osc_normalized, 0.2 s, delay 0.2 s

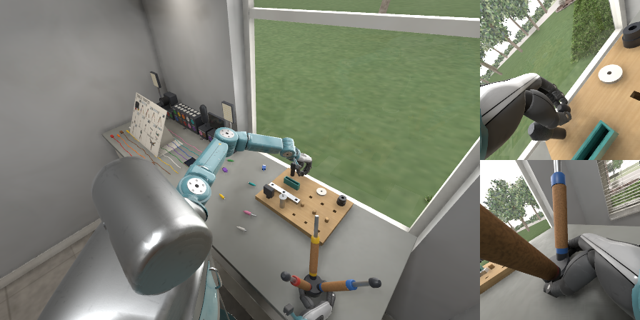R 458 156 17, -3 93 -37, 100 3 0, 60, tips 15 9 124, 24 85 125, 7 83 125. L 475 667 67, 0 0 -100, -82 -57 0, 16, tips 16 -30 124, 24 -61 125, 6 -62 125. Base. Camera 286 -167 863, -11 75 -65, 99 9 -6

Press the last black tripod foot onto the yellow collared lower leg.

[0.000, 0.000, 0.000, 0.000, 0.000, 0.000, 0.06, -0.003, -0.022, 0.003, 0.000, 0.006, 0.001, -0.003, 0.006, 0.003, 0.000, 0.001, 0.015, 0.000, 0.000, 0.000, 0.98, 0.000, 0.000, 0.000, 0.000, 0.000, 0.000, 0.000, 0.000, 0.000, 0.000, 0.000, 0.000]
